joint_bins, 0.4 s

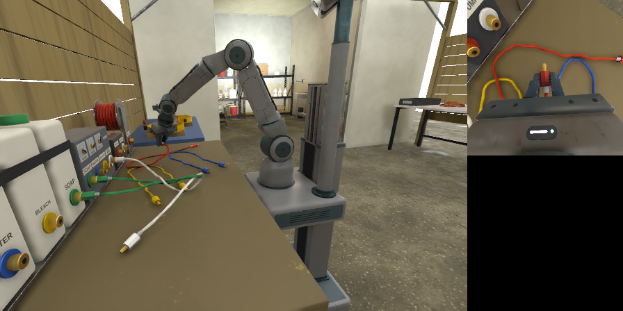R joints -3 18 -27 109 -20 29 43, 552 -251 93, 31 -44 -84, -76 -65 6, 21. Torso joints 410. Base. Camera 410 800 350, -19 -93 -32, -98 21 -3

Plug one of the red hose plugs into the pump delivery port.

162 128 167 123 153 115 54 3 128 128 128 128
